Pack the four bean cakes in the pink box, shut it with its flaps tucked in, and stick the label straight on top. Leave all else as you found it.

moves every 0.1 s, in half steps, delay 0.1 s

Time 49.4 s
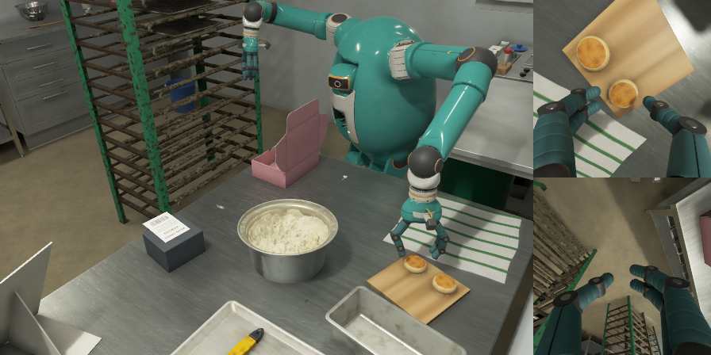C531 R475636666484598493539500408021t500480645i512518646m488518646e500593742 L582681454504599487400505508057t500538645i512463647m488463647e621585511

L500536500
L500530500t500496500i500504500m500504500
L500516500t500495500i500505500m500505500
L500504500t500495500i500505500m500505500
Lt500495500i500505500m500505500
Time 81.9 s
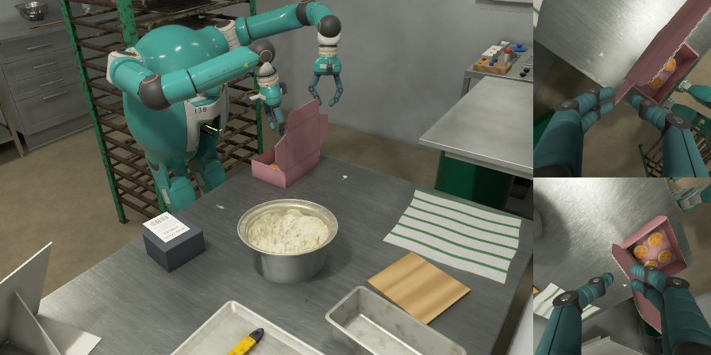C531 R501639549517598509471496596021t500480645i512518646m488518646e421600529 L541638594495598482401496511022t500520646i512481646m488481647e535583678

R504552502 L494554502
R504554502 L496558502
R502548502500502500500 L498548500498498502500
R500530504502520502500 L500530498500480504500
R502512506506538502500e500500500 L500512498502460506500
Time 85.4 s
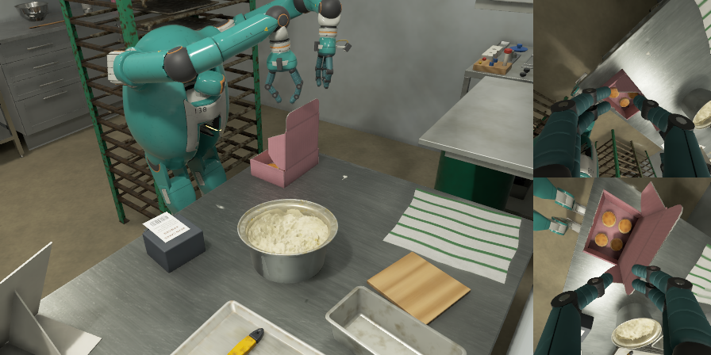C531 R509624571507600499597493475025t500479645i512521646m488521646e438585545 L542625607492598479517481403031t500525646i512476647m488476647e533574693

R547504490504552506500
R537502490502542504500
R518500493500524502500
hold
hold
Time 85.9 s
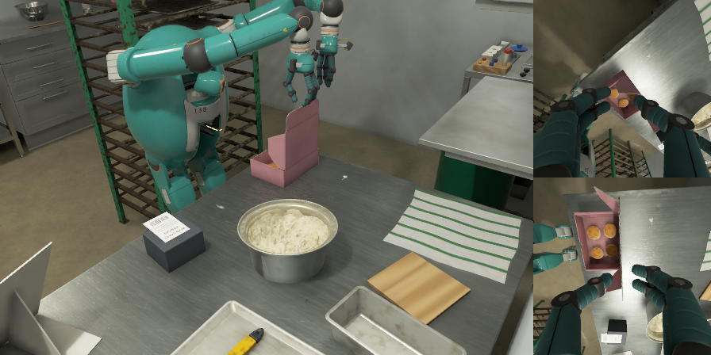C531 R519625569500600500577500437025t500479645i512521646m488521646e448585558 L543625608492598480519482403031t500525646i512476647m488476647e532574693

hold
R498510498500502500500
R496522496
R496530496
R498532498
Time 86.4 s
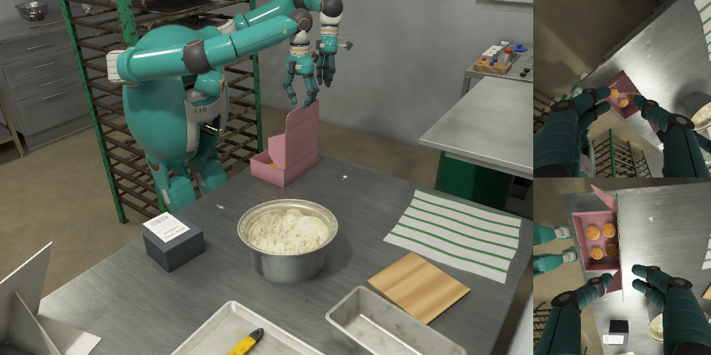C531 R519627569500600500577500436025t500479645i512521646m488521646e447586557 L543625608492598480518482403031t500525646i512476647m488476647e532574693

R500530500
R500524500t500503500i500497500m500497500
R500514500t500504500i500496500m500496500
Ri500496500m500496500
Rt500504500i500496500m500496500
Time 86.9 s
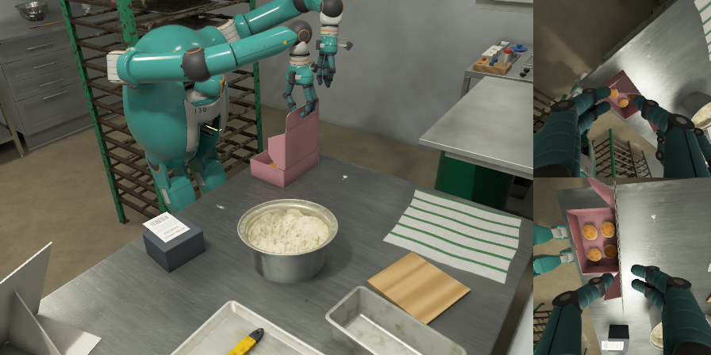C531 R519634568500600500576500436021t500481645i512519646m488519646e447590555 L543625608492598480518482403031t500525646i512476647m488476647e532574693

Rt500504500i500496500m500496500
Ri500496500m500496500
Rt500504500i500496500m500496500
Rt500504500i500496500m500496500
Ri500496500m500496500
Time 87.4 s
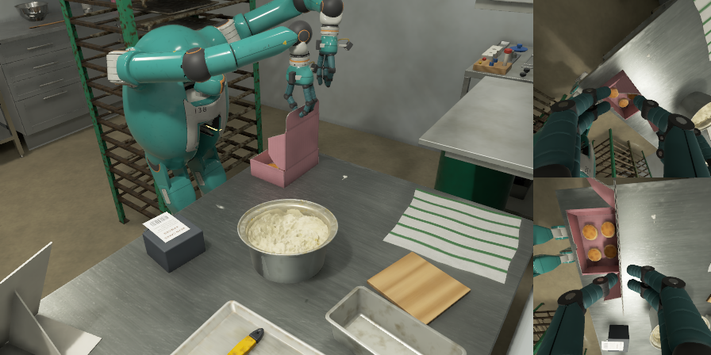C531 R519634568500600500577500436010t500486645i512514646m488514646e447590555 L543625608492598480518482403031t500525646i512476647m488476647e532574693

Rt500504500i500496500m500496500
Rt500504500i500496500m500496500
Ri500496500m500496500
Rt500504500i500495500m500495500
Rt500499500i500499500m500499500
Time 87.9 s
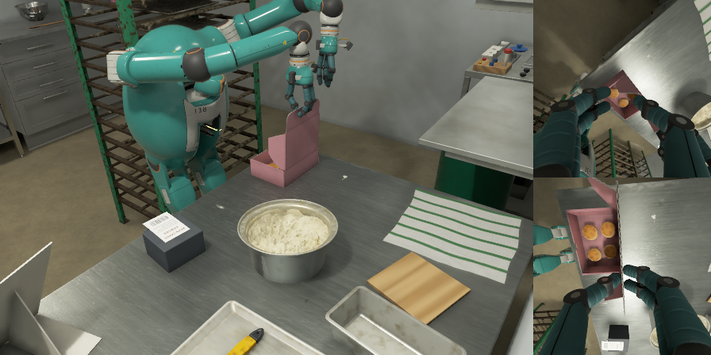C531 R519634568500600500577500436000t500491645i512508647m488508647e447590555 L543625608492598480518482403031t500525646i512476647m488476647e532574693

Rt500505497i500496498m500496498
Rt500511494i500493496m500493496
Rt500515493i500490495m500490495
R498500500496500494500
R498500502489500487500
R496502502479500477500e472490463
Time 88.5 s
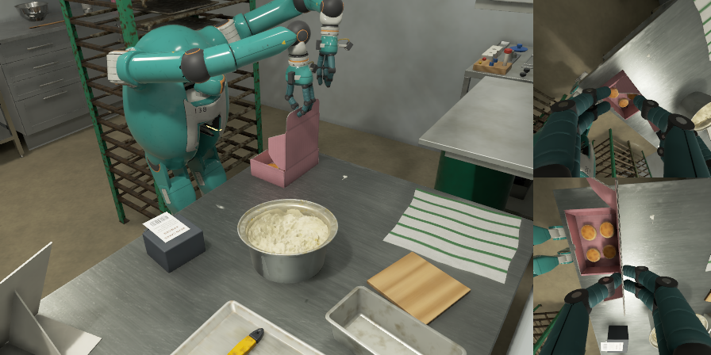C531 R519634569503600497576496436000t500493644i512507646m488507646e446590553 L543625608492598480518482403031t500525646i512476647m488476647e532574693

R494502504472500467500
R492504504468500462500t500512494
R494506504466500460500
R494506506466500460500
R494508506466500460500
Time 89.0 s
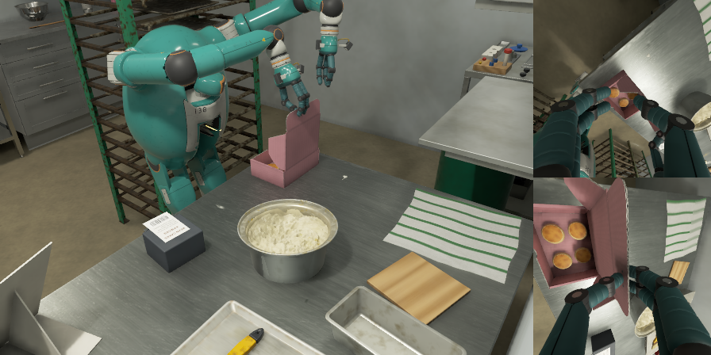C531 R518634569535588470567453443000t500494644i512508646m488508646e437588543 L543625608492598480518482403031t500525646i512476647m488476647e533574693

R494510506466500460500i500488495m500488495
R494512506466500462500
R490516509472500469500t500510496i500486494m500487494
R487520513479500477500e508510506
R483522515
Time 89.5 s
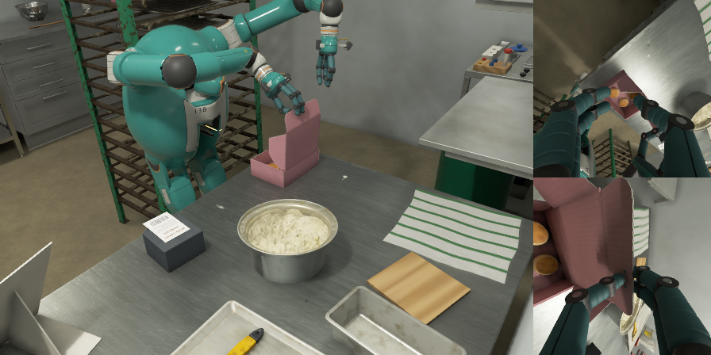C531 R516636571562559448545419462000t500495643i512510647m488510647e436590541 L543625608492598480518482403031t500525646i512476647m488476647e533574693

R481524517500500502500t500508497i500485493m500485493
R481526517505500510500
R483522515509500512500
R481518515509500512500
R481518517509500512500t500508496i500490496m500491496
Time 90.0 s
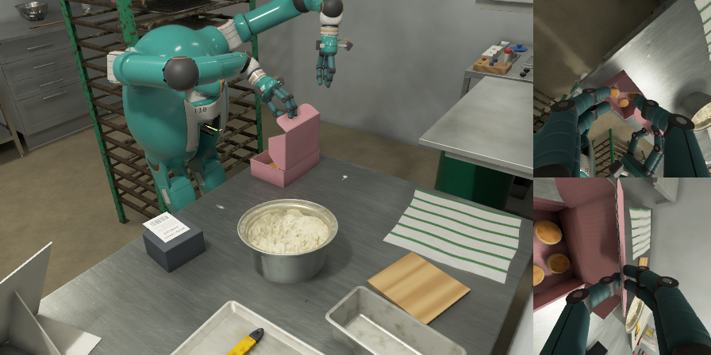C531 R511640575561561449546421460000t500494645i512508646m488508646e436592542 L543625608492598480518482403031t500525646i512476647m488476647e532574693

R487520511t500503498i500497499m500497499
R494520506t500501499i500501500m500501500
R496518504t500500499i500503500m500503500
R496518504t500499499i500503500m500503500
R496520504502500506500t500498499i500504500m500504500
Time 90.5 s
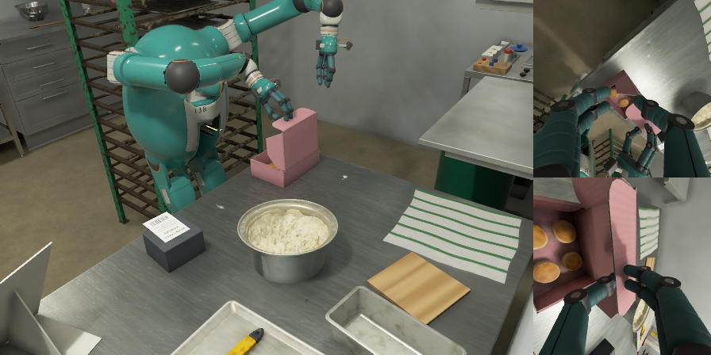C531 R508644578559565451549424458003t500490646i512511646m488511646e437594542 L543625608492598480518482403031t500525646i512476647m488476647e532574693

R498520502504500508500t500488499i500510500m500510500
R498520502506500508500t500487500i500510500m500510500e502504500
R500522500507500510500i500509500m500509500e500504498
R504522496509500512500t500497500i500505499m500506499e498508498
R506522494511502515500t500501500
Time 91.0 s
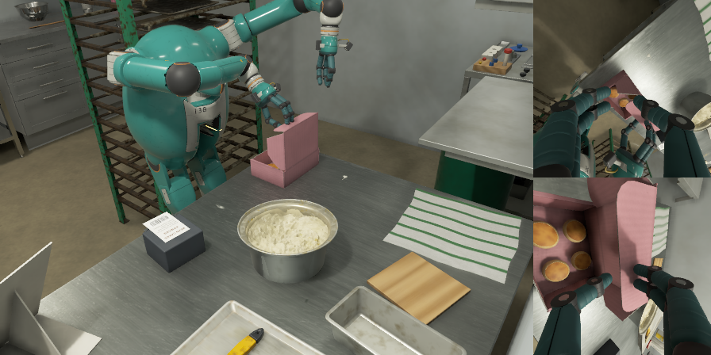C531 R507648579555570454553429455031t500477645i512525647m488525647e437595542 L543625608492598480518482403031t500525646i512476647m488476647e533574693

R506518494509500512500i500499499m500500499
R504514496506500508500i500497500m500498500
R504508496504500506500i500495500m500495501
R500502500i500494500m500495501
R494488506i500494500
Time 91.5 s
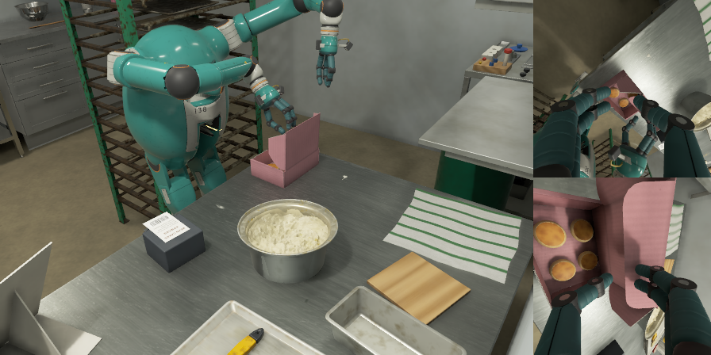C531 R508652578549576459558436451028t500478645i512525646m488524646e436597541 L543625608492598480518482403031t500525646i512476647m488476647e532574693

R487472511m500496500
R485458513
R485450513t500495500i500505500m500503500
R487442513504494504500t500488500i500512500m500513500
R492440508507486510500m500512500e480460491
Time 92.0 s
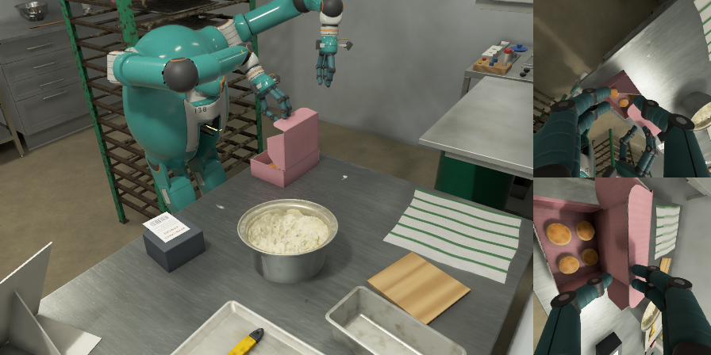C531 R504641581549577459559436451029t500476645i512522646m488522647e436592541 L543625608492598480518482403031t500525646i512476647m488476647e532574693

R495444490513470519500
R496454466519458527500 L498502498
R491464439521452529500 L493508490
R488474421521452529500 L485512481
R486486413519452529500 L481514477
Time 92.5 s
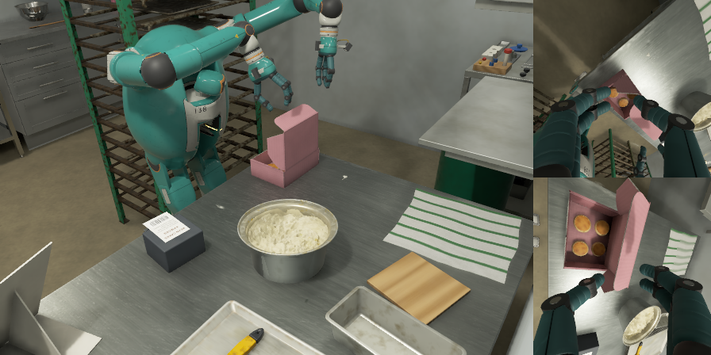C531 R502629573540591487585458468048t500467645i512532646m488533647e424586533 L542626607492598480519482403031t500525646i512476647m488476647e533574692

R488498415519452529500 L481514477
R491512435515460525500 L483512479
R494518456509468518500 L485512481
R497512478503482510500 L491508490
hold
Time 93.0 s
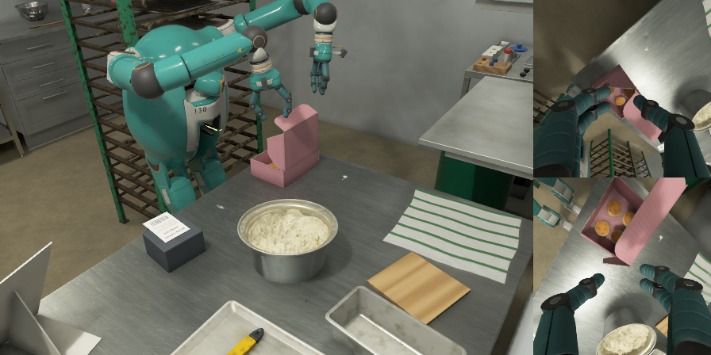C531 R499630555520597511598481497048t500467645i512532646m488533647e418591528 L537629601492598480518482403031t500525646i512476647m488476647e533574687

hold
R500502502500500500500
Rt500499500i500502500m500501500 L500502500
R504510496 L502510496
R508520492 L506520492
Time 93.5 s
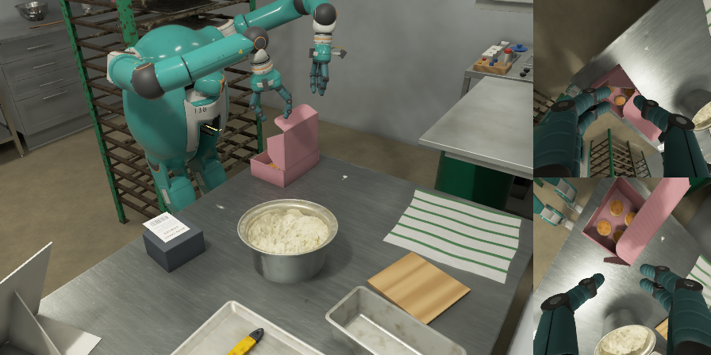C531 R499630555519597512598481498049t500466645i512533646m488533647e418591528 L537630601492598480518482403031t500525646i512476647m488476647e533575687

R515538485t500499500 L511538487500502500500
R519550481 L513552483e505516482
R515558487500502500500 L511560487
R508558492 L506558492
R502558498 L502558498
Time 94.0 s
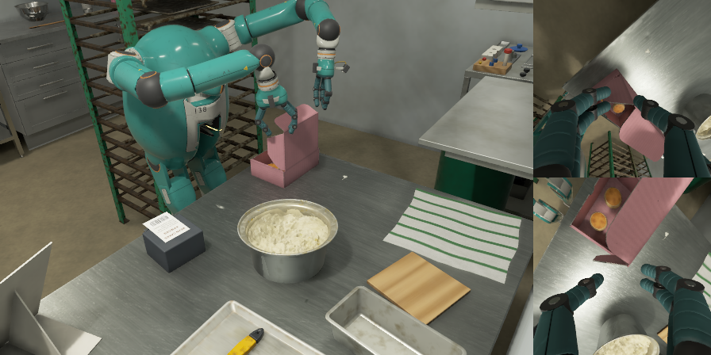C531 R503643552519597512598481497051t500465645i512534646m488533647e420597528 L540642597491598480518482403031t500525646i512476647m488476647e534579683

R502556502 L498554500
R507536512 L488536491
R513514523 L479516483
R515502529e519492511 L475504481
R515502529498500500500 L473500483
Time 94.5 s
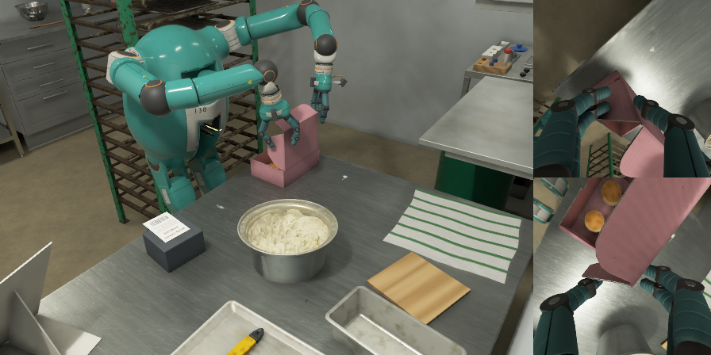C531 R505652555519597512598481497051t500465645i512534646m488533647e421603529 L537652595492598480518482403031t500525646i512476647m488476647e536583681

R506502530496500498500 L470502490496500496500m500501500
R492506530494500494500 L470504502494500494500
R479508527493500490500 L467508514491500490500
R471512527491500488500 L467510522489500487500m500502500
R469514528489500487500 L467510528489500487500e498486536
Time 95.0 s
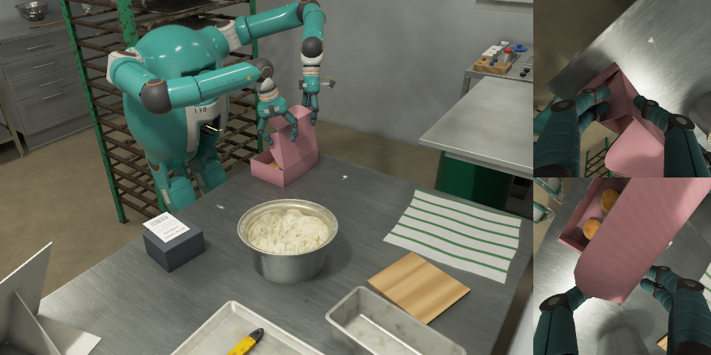C531 R503654563525597506597475499052t500465645i512534646m488533647e421603529 L529654595498597475516475404031t500525646i512476647m488475647e535582682

R469514528487500485500 L469514528489500485500e496486534
R471520525487500485500 L471522527487500485500t500499499
R475526521487500485500t500501501 L473526523487500485500m500502500
R477536521487500485500 L475536521487500485500
R479532519487500485500 L477536517487500485500
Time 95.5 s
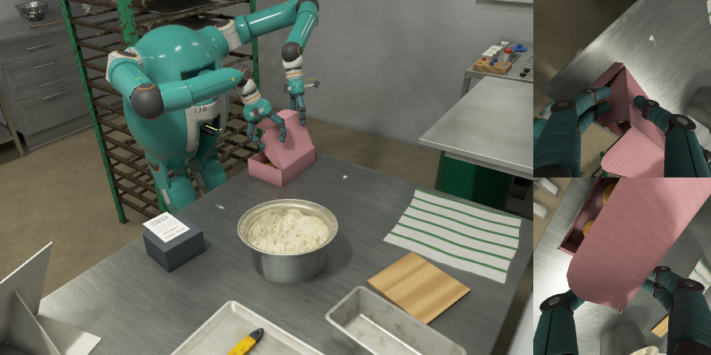C531 R495660569538592494592462503051t500465646i512534646m488533647e415605526 L521659602512592463512462408031t500525645i512476647m488477647e535581691

R481534515489500487500 L481534515489500487500t500499500m500501499
R485532511491500488500 L485534513491500490500t500499500
R490526509492498492500t500501499 L490526509492500492500
R494514504496498496500 L494514506496500494500
R497496488 L498508502
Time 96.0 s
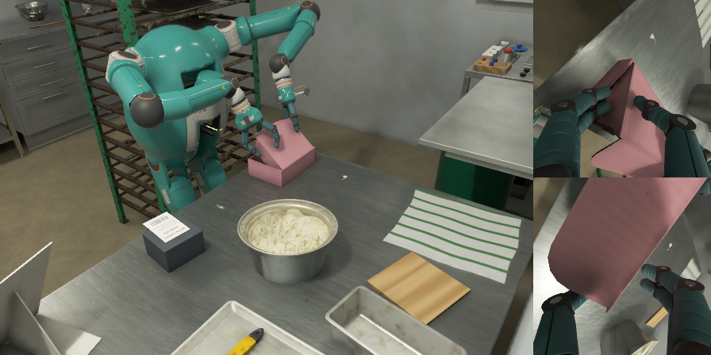C531 R491667573548587486588453507051t500465646i512534646m488533647e414611525 L517667605521587454507452412031t500525645i512476647m488476646e536587693

R499476472
R510456464
R522446465500502500500t500501500m500499500 Lt500498500
R527440477502510502500i500499500e512458505 Lm500502500
R524440493506520504500e529458512
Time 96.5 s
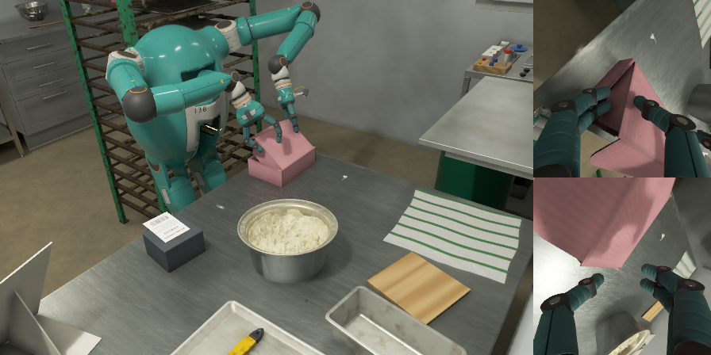C531 R494657565548587486588452506050t500466645i512534646m488533647e410606523 L517667605522586454507452413031t500525645i512476647m488476646e537588693

R517452523512538509500e551468525 Le500494498
R510468547517554513500
R507480556519560515500
R503496556519560515500
R504508548517554513500
